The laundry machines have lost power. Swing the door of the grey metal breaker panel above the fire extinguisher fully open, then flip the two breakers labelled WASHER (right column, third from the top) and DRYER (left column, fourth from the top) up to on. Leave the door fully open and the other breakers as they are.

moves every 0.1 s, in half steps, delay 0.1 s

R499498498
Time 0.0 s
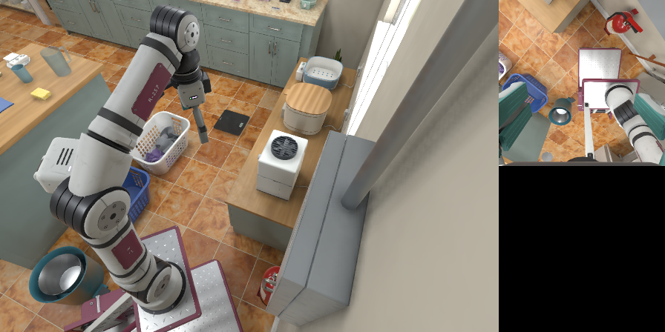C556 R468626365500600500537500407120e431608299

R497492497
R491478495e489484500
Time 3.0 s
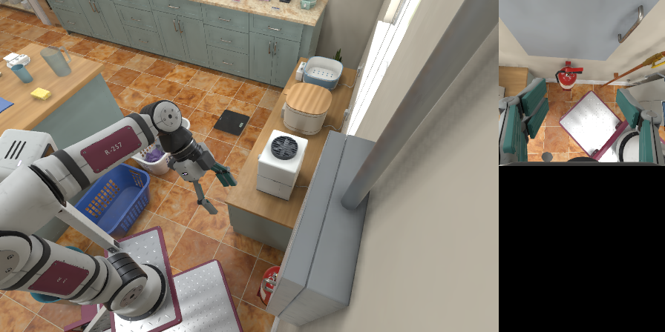C556 R483655326547582467459487410083e404596275

R522552451492528477495
R522552451494528476500
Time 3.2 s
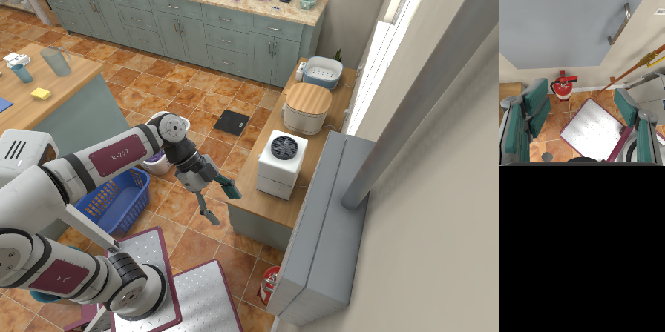C556 R485661320549577459448488415079e404596276

R522552451495526478500
R521554449493526479500
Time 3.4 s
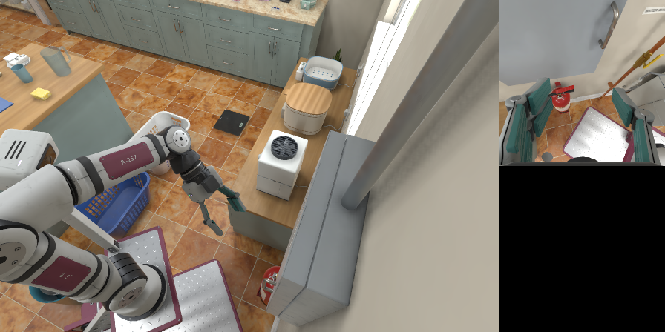C556 R488667315551571452439491421076e405595278

R520552452492528477500
R520548456493526479500
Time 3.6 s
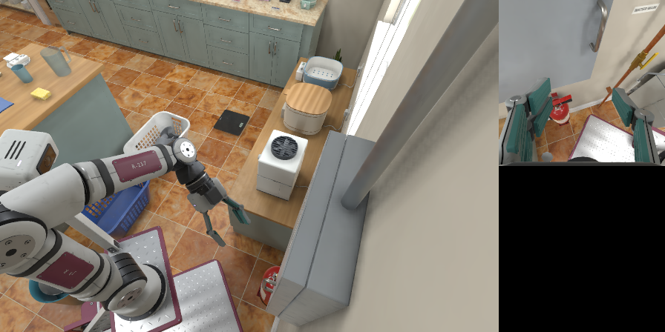C556 R490673309552565445431494428076e408595281

R516542462494522483500
R512528473497514488500
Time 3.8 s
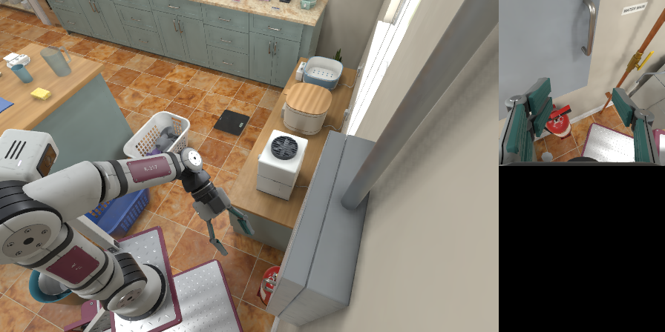C556 R492679305551560438424498435076e412595285

R506514484499508492500
hold
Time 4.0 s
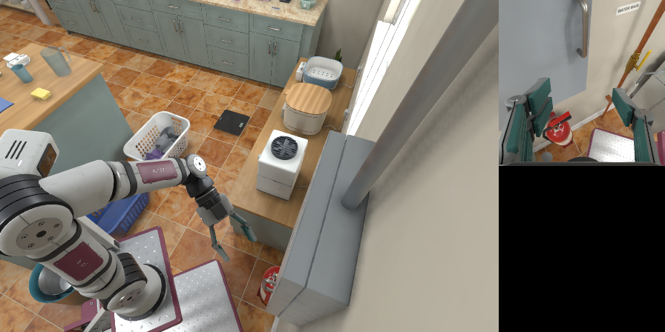C556 R493681302550557435421500439076e415595288

hold
hold
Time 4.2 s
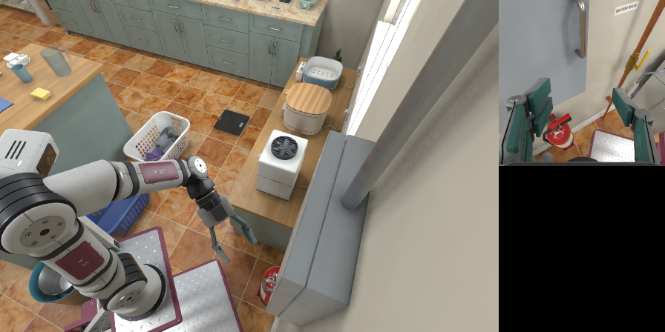C556 R493682302550556434420501440076e416595289

hold
hold
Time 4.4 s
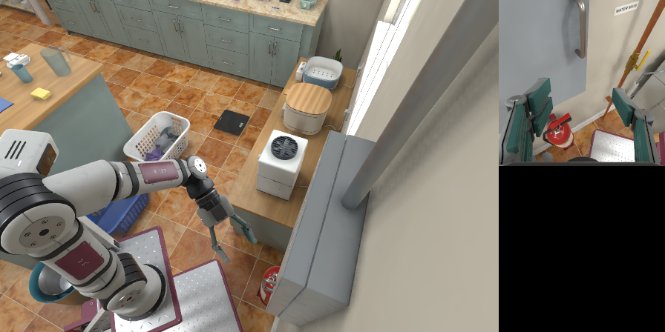C556 R493682302550556434420501440076e416595289

R502496499
hold
